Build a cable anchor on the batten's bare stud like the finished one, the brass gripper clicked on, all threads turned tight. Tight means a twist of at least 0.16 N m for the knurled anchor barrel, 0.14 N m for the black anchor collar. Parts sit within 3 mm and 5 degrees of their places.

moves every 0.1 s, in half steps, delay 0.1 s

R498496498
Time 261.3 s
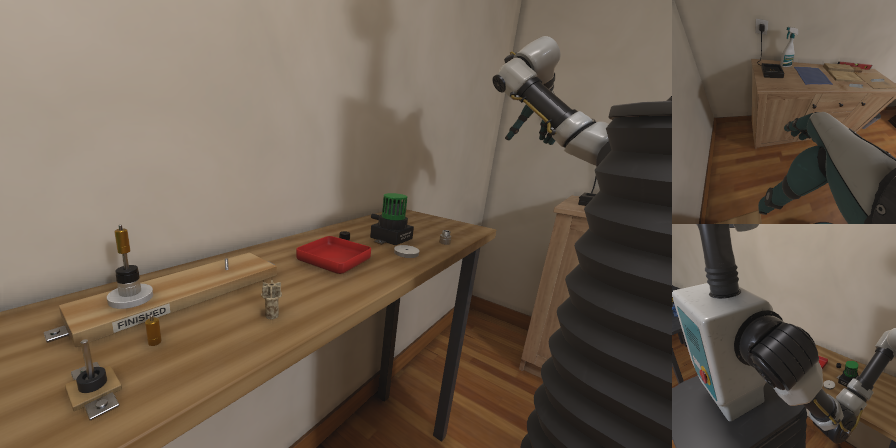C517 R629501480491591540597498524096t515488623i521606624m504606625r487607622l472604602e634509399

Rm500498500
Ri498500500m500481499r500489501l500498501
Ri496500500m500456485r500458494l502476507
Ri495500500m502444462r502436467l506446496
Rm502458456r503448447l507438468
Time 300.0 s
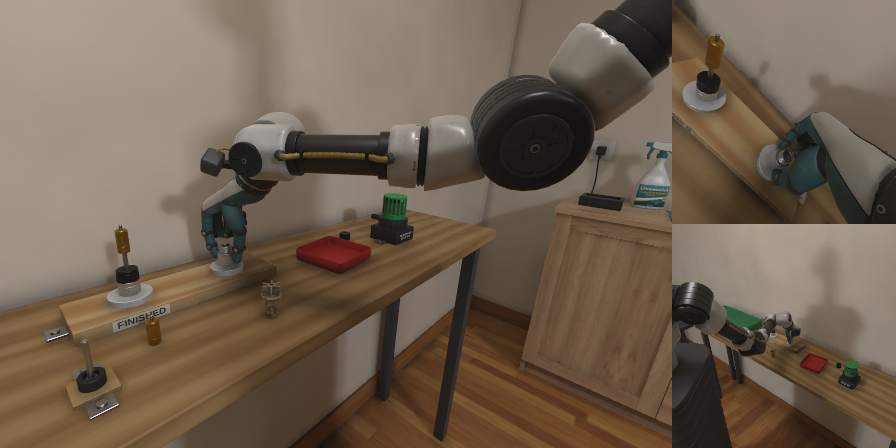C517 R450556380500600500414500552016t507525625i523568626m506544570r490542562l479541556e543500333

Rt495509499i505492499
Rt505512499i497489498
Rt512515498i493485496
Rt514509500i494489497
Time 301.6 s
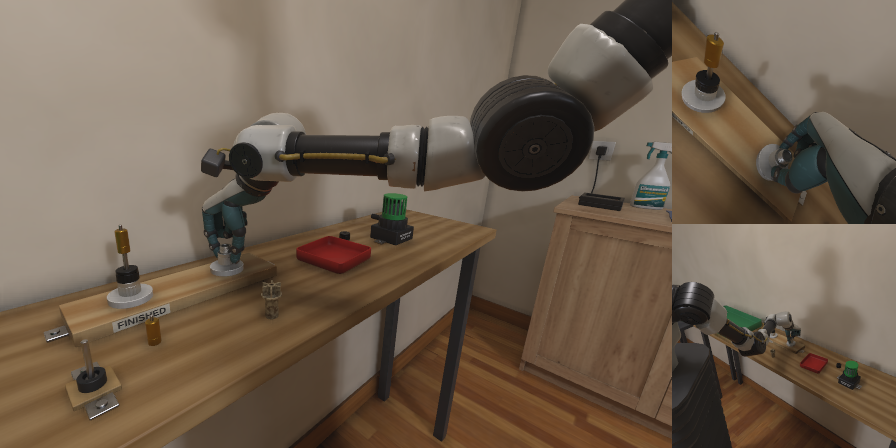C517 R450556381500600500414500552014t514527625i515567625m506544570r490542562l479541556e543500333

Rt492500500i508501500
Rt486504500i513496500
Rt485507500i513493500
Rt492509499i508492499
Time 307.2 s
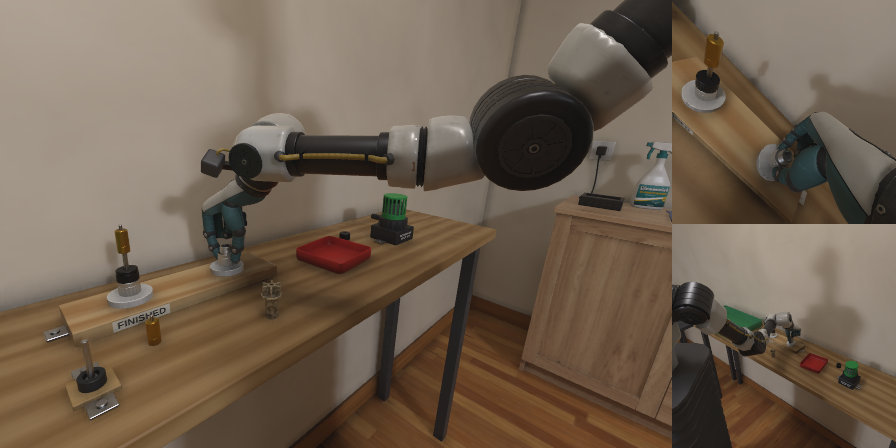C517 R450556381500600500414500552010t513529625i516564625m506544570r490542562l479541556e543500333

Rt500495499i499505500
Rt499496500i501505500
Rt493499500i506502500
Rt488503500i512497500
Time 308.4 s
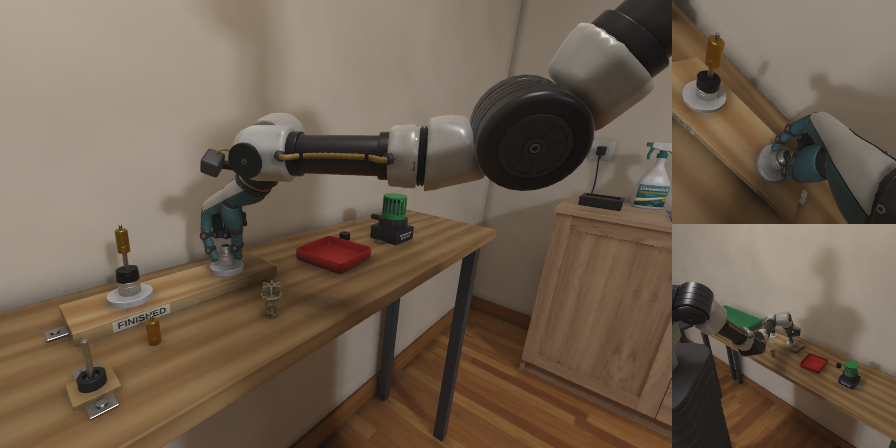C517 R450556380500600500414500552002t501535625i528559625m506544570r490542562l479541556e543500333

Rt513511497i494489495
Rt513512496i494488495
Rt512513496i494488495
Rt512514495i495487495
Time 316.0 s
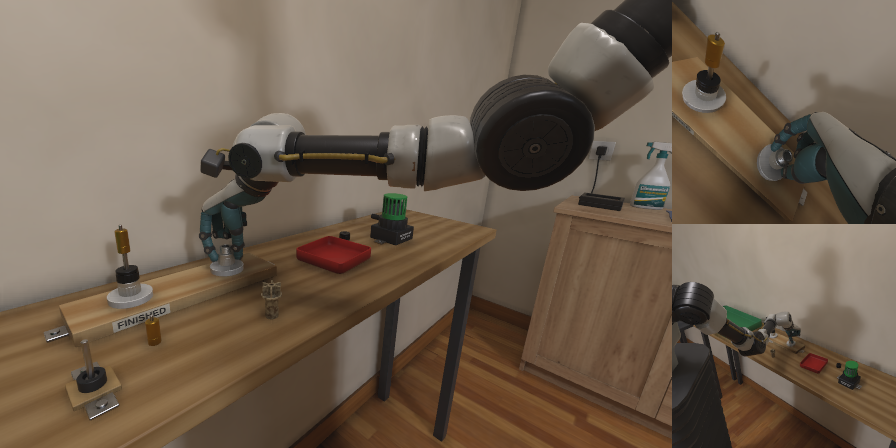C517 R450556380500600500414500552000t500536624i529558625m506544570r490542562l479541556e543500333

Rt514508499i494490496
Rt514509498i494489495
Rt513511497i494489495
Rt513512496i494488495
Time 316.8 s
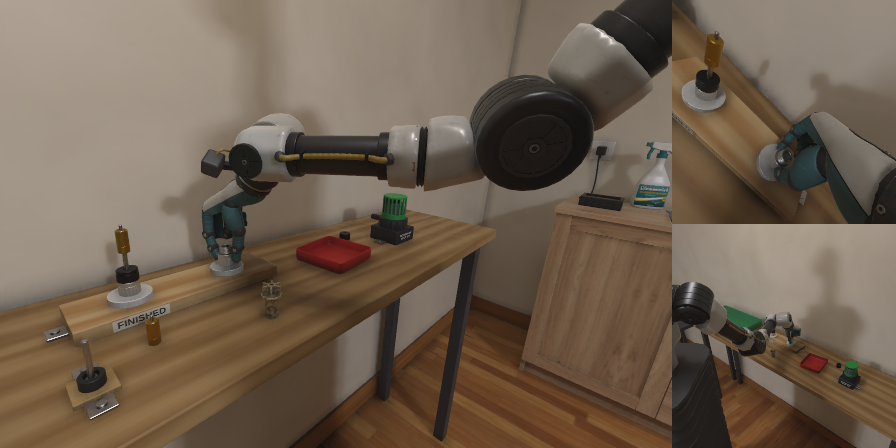C517 R450556381500600500414500552010t512529625i518564626m506544570r490542562l479541556e543500333

Rt502498500i498503500
Rt500495499i499505500
Rt498496499i501504500
Rt493498500i506501500
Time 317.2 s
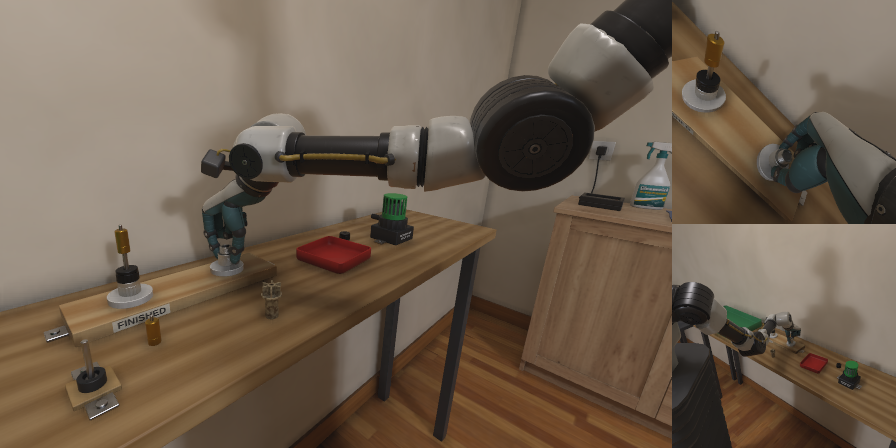C517 R450556380500600500414500552015t514526624i515568625m506544570r490542562l479541556e543500333

Rt487503500i512497500
Rt486507500i514493500
Rt490509500i510492500
Rt499510500i501491499
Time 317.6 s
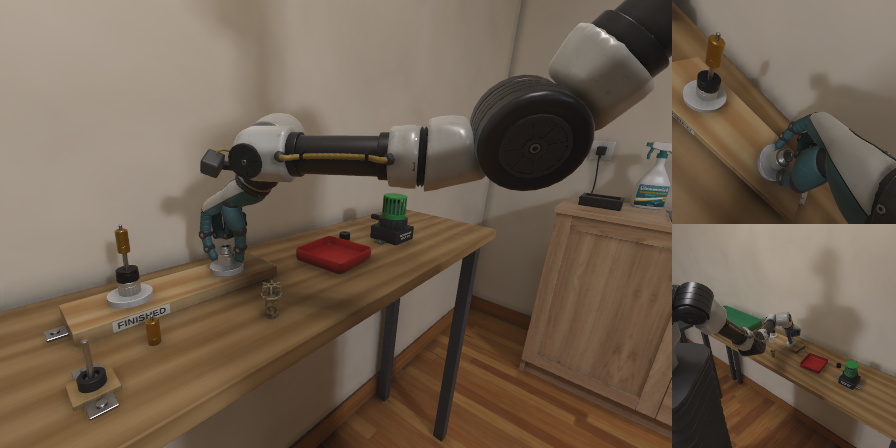C517 R450556380500600500414500552010t500529624i529564626m506544570r490542562l479541556e543500333

Rt508513499i494487497
Rt512515498i492485495
Rt514509499i494489496
hold
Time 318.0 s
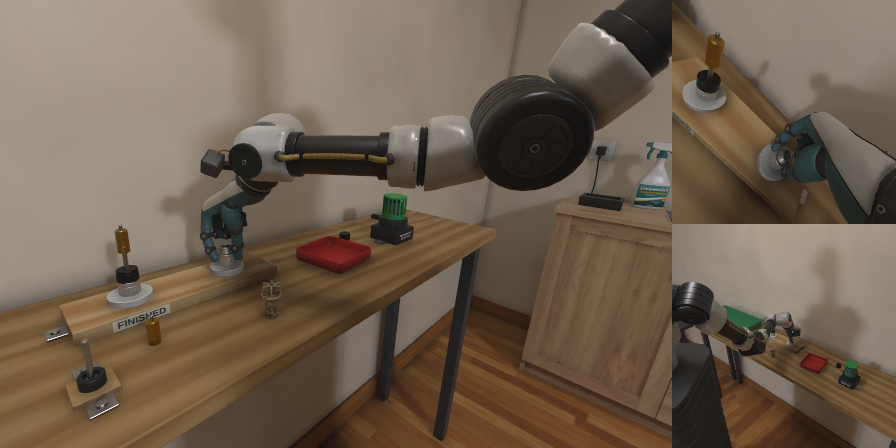C517 R450556380500600500414500552000t500536624i528558625m506544570r490542562l479541556e543500333

Rt514509498i494490495
Rt513510497i493489495
Rt513512496
Rt513513496i494487495
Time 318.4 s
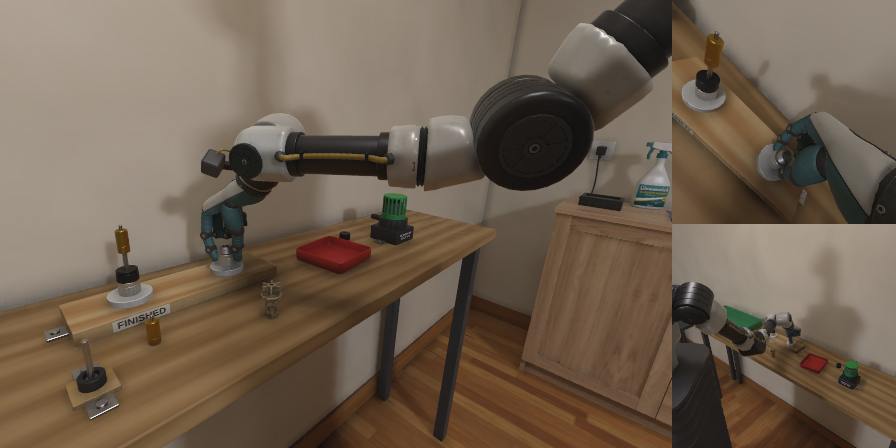C517 R450556381500600500414500552007t506532625i524562626m506544570r490542562l479541556e543500333

Rt512514495i495487495
Rt511515495i496486495
Ri498485495
Rt502499500i497501500
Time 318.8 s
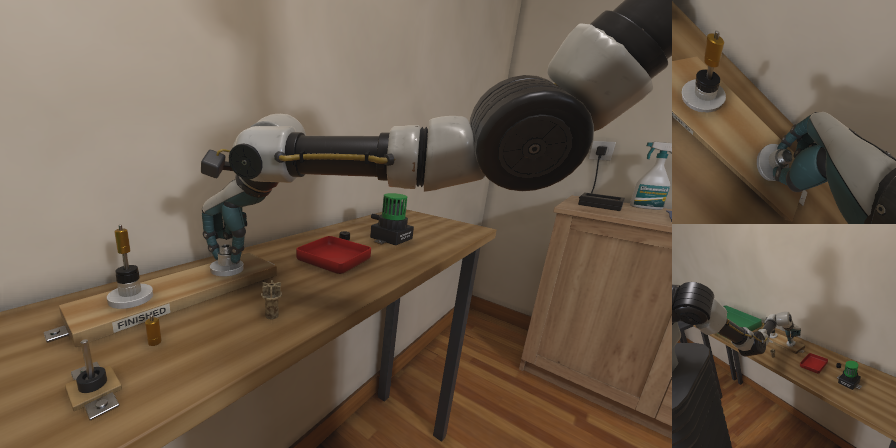C517 R450556381500600500414500552010t513529625i517564626m506544570r490542562l479541556e543500333

Rt500496500i498504500
Rt500496500i500505500
R502496498t496498499i505503499
Rt489501500i510499500
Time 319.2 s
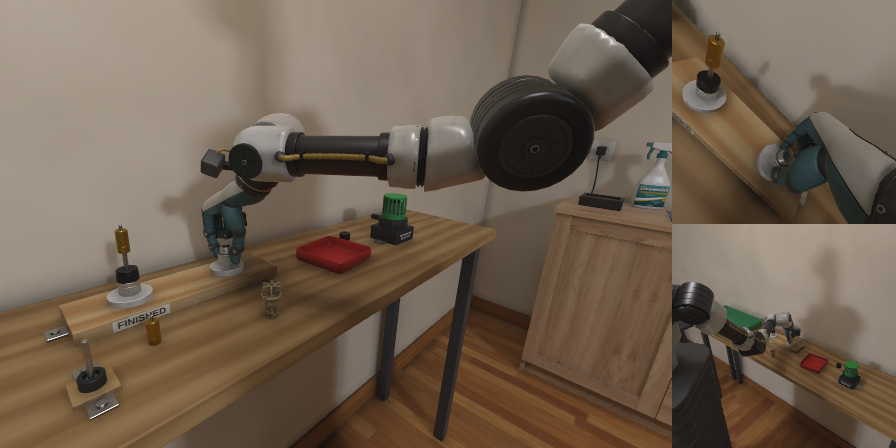C517 R450556380500600500414500552016t514525625i515568626m507544570r490542562l479541556e543500333

Rt485506500i513495500
Rt487508500i512492500
Rt495509499i505491499
Rt505512499i497488498
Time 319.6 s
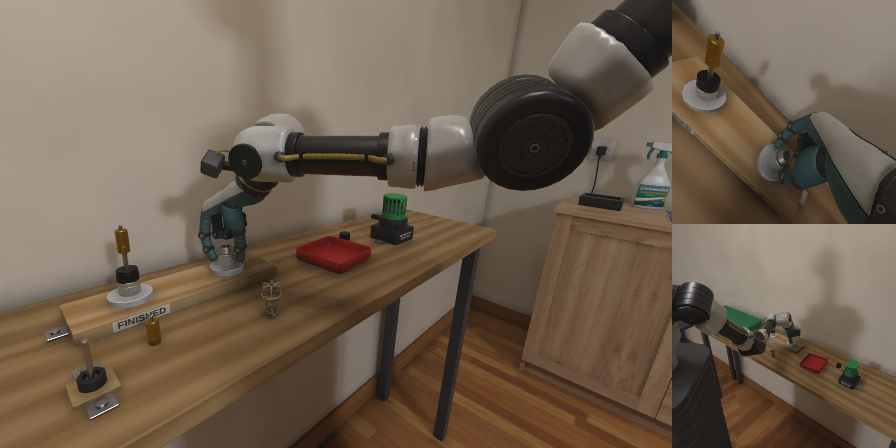C517 R450556380500600500414500552008t498531625i530563625m506544570r490542562l479541556e543500333

Rt512515498i493486496
Rt514509500i493489497
Rt513509499
Rt514509499i494489496
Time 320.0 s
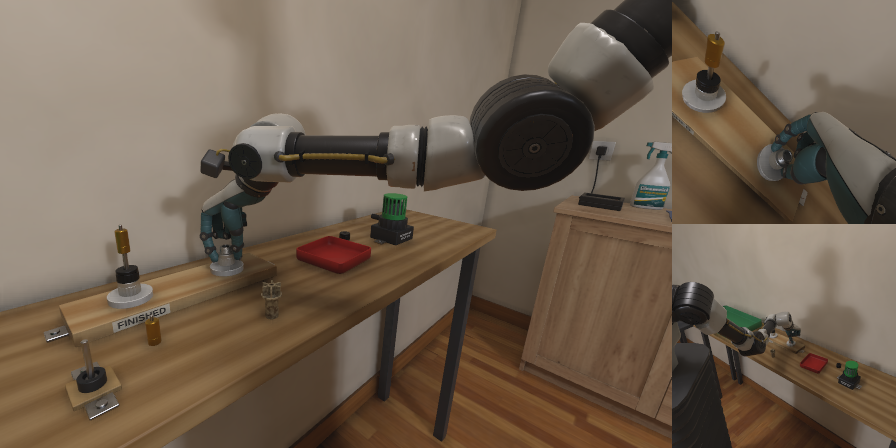C517 R450556381500600500414500552002t501535625i528559626m506544570r490542562l479541556e543500333

Rt513510497i494489495
Rt513511497i494488495
Rt513512496i494488495
Rt512514495i494487494
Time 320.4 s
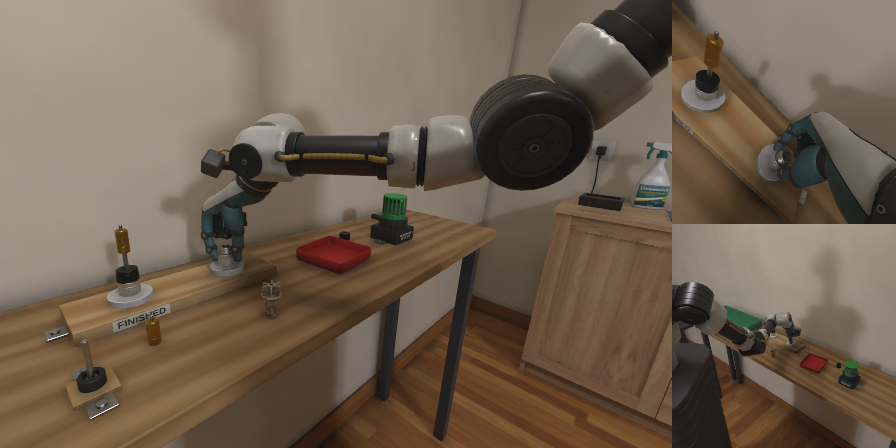C517 R450556381500600500414500552008t507531625i524562626m506544570r490542562l479541556e543500333

Rt511515495i495486495
Rt510516495
Rt503500500i497501500
Rt501497500i499503500
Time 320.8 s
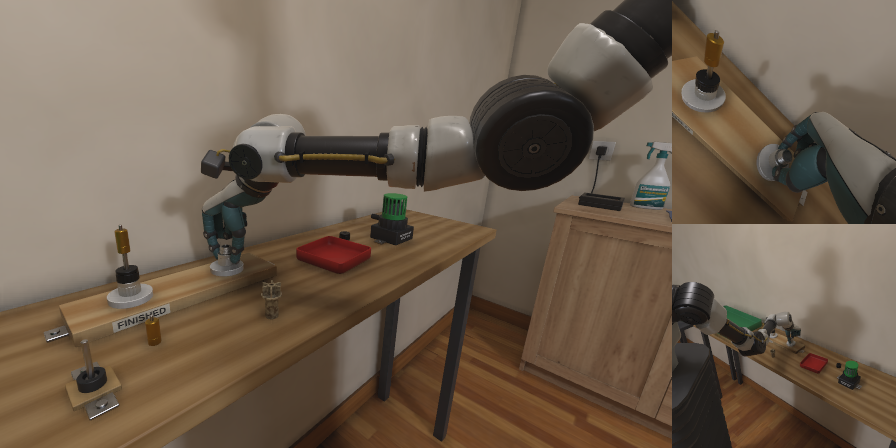C517 R450556381500600500414500552010t514529625i516565626m506544570r490542562l479541556e543500333

Rt500495499i499505499
Rt498497499i502503499
Rt492499500i508501500
Rt487504500i513496500
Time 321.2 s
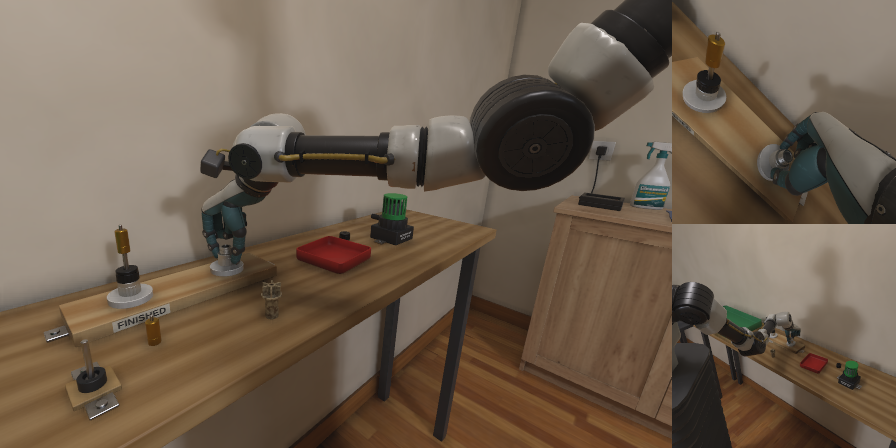C517 R450556380500600500414500552017t513525624i516569625m506544570r490542562l479541556e543500333

Rt485508500i513493500
Rt491509500i508492500
Rt501511500i500490499
Rt510514499i494486497
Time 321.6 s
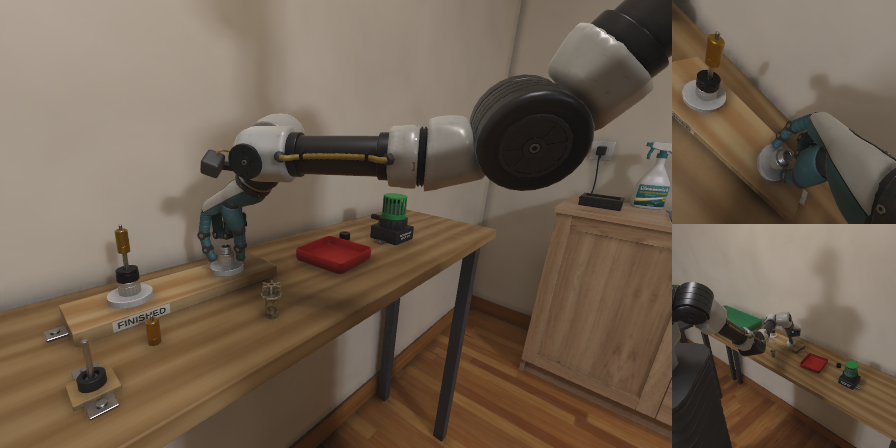C517 R450556380500600500414500552006t498532625i531562625m506544570r490542562l479541556e543500333

Rt512515498i492485496
Rt514509499i494489496
Ri494489496
Rt514509498i494489495
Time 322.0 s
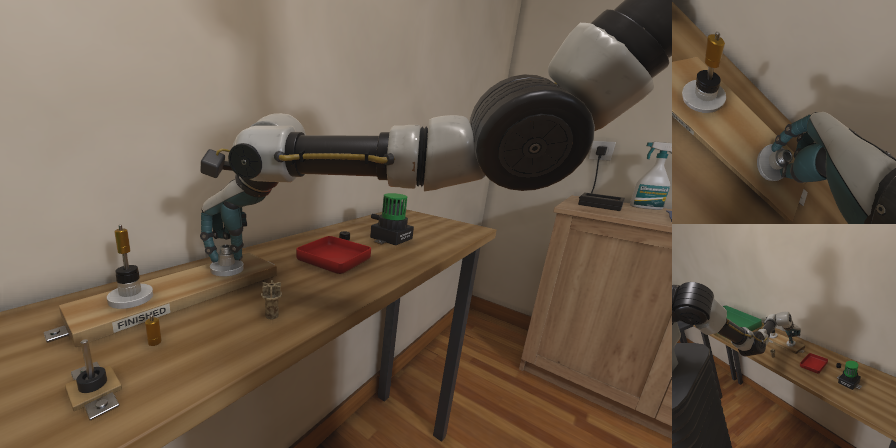C517 R450556381500600500414500552003t501534625i528559626m506544570r490542562l479541556e543500333

Rt513511497i493489495
Rt513512496i493488495
Rt513513495
Rt512515495i496486495
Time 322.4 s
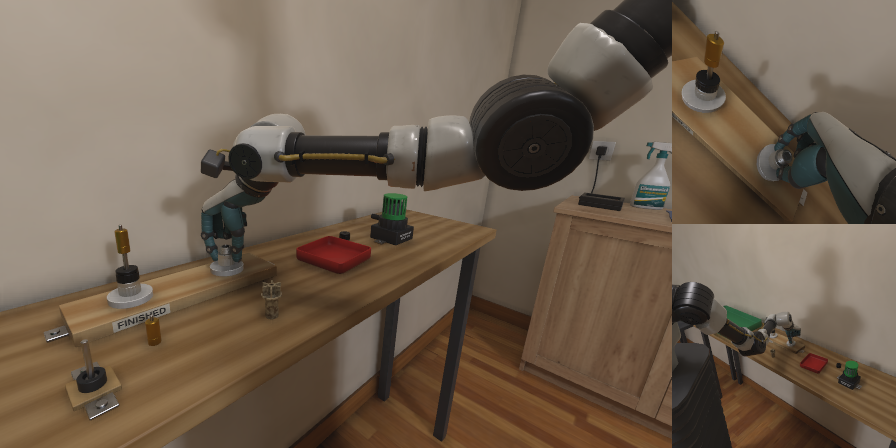C517 R450556381500600500414500552009t508530625i522563626m506544570r490542562l479541556e543500333

Ri496486495
Rt509517495
Rt501499499i497502499
Rt499496499i500505500
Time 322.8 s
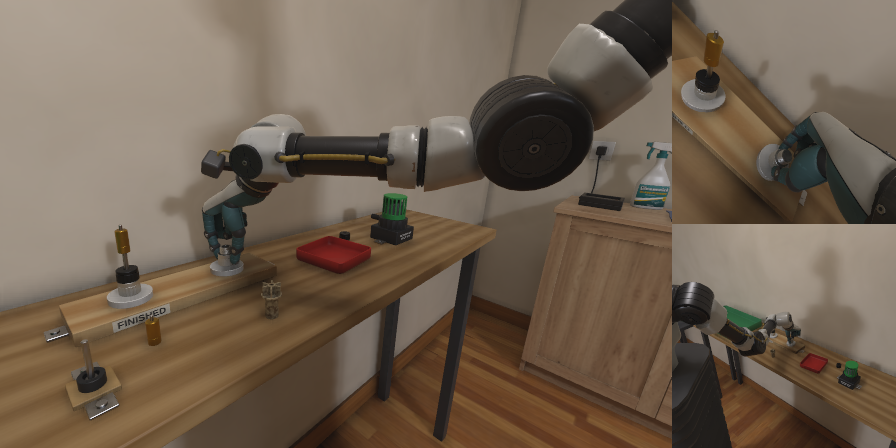C517 R450556381500600500414500552011t515529625i515565626m507544570r490542562l479541556e543500333

Ri501505500
Rt494498500i506502500
Rt488502500i511498500
Rt485506500i514494500
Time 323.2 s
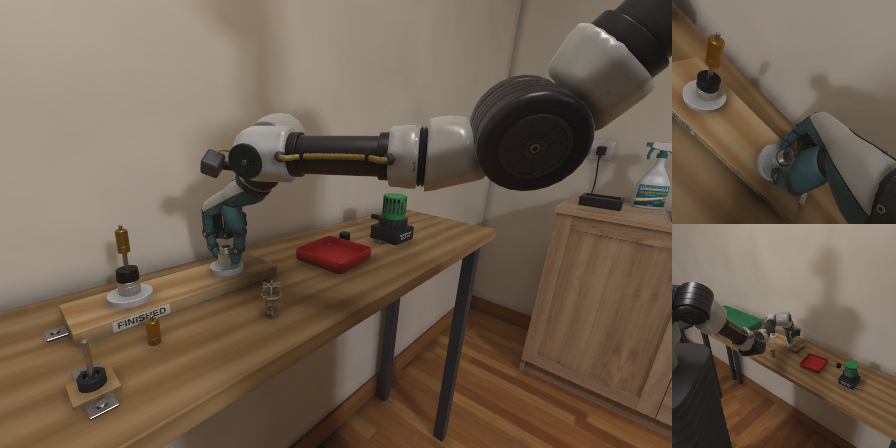C517 R450556380500600500414500552017t511525624i519569625m506544570r490542562l479541556e543500333

Rt489508500i511492500
Rt497510500i503491499
Rt507513499i496487497
Rt512515498i492485495
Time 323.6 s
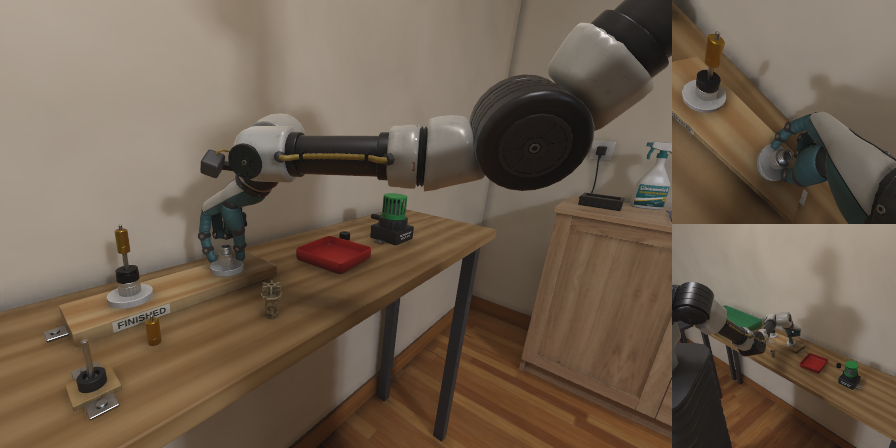C517 R450556380500600500414500552003t499534624i530560625m506544570r490542562l479541556e543500333

Rt513509499i493489496
Rt513508499
Rt513509498i494490496
Rt513511498
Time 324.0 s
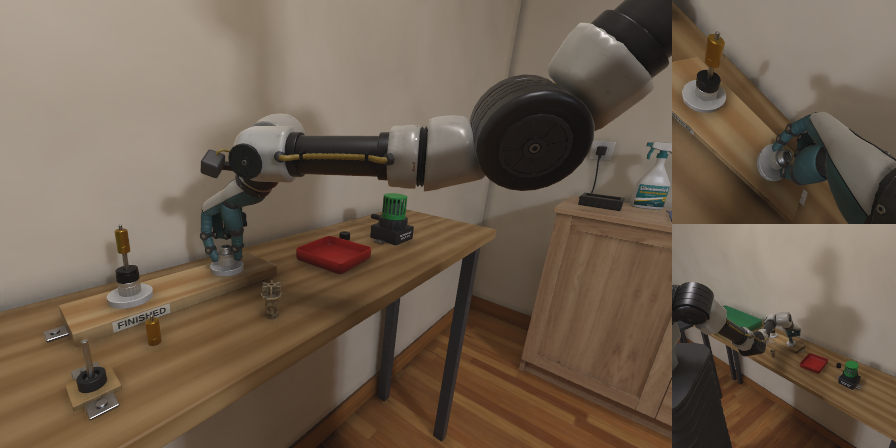C517 R450556381500600500414500552004t503533625i527560625m506544570r490542562l479541556e543500333

Rt513512496i494489495
Rt513513496i494488495
Rt512514495i494487495
Rt511515495i496486495
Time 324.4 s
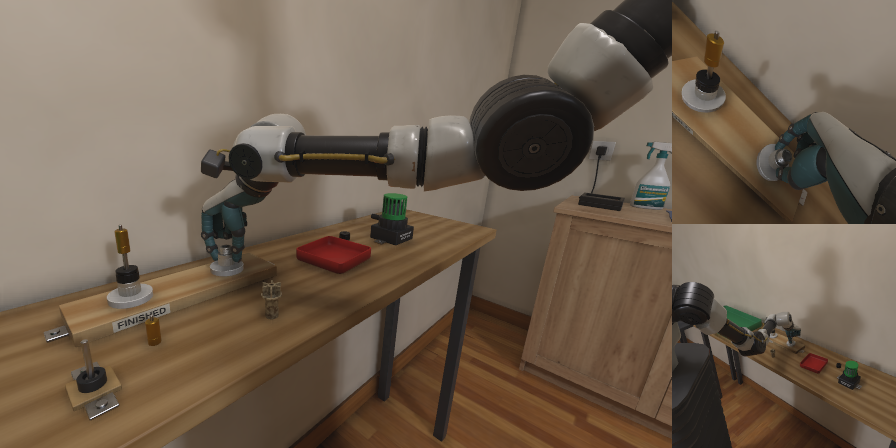C517 R450556381500600500414500552009t509530625i521564626m506544570r490542562l479541556e543500333

hold
Rt502500500i497501500
Rt501497499i499504500
Rt500496499i499505500
